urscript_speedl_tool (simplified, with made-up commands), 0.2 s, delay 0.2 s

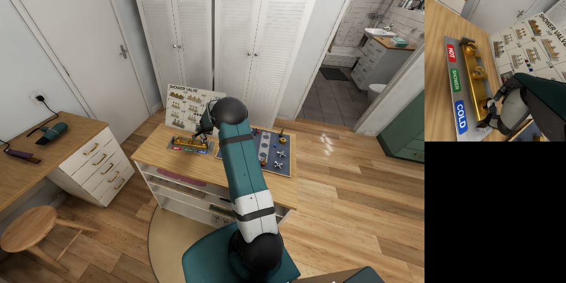R -59 713 714, 12 99 -4, -40 9 91, 5, tips 17 31 107, 18 60 108, 6 44 67. Base. Head -21 46. Camera 774, 0 71 70, 100 1 0

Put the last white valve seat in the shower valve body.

speedl(in_tool([0.001, -0.002, 0.000, 0.00, 0.02, -0.02]), a=5)
rq_move(249)
set_thumb([0.000, 0.000, 0.000])
set_index([0.000, 0.000, 0.000])
set_middle([0.000, 0.000, 0.000])
set_base([0.000, 0.000, 0.00])
set_head([0.00, 0.00])
